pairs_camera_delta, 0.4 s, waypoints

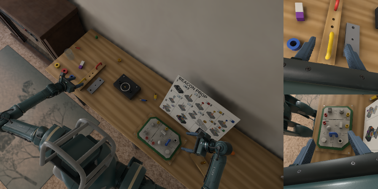R 238 250 1075, -64 3 77, 38 -86 35, 76. L -443 -91 1397, 49 -30 82, 78 57 -26, 68. Base. Camera 1324, -1 -39 -92

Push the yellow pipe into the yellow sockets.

R: position x=+0 y=+0 z=+0 rotation rx=+0.0 ry=-0.1 rz=+0.0 | L: position x=+15 y=-3 z=+32 rotation rx=+0.0 ry=-0.1 rz=+0.5 grip=-40 | base forward=+0 left=+0 turn_left=+0.0
